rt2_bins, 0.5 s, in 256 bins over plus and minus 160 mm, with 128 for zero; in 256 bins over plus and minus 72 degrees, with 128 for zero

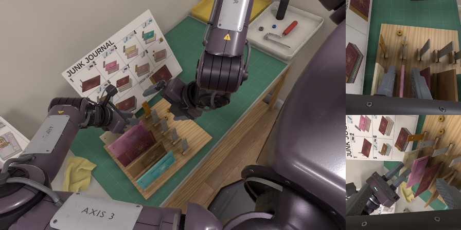R 434 27 272, 71 21 -67, -65 -18 -74, 110. L 551 81 157, -9 -57 -82, -99 15 1, 26. Base. Camera 118 250 831, 41 -33 -85, -77 -63 -13

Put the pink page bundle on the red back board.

0 128 128 128 128 128 128 0 128 128 122 128 128 128 195 128 128 128
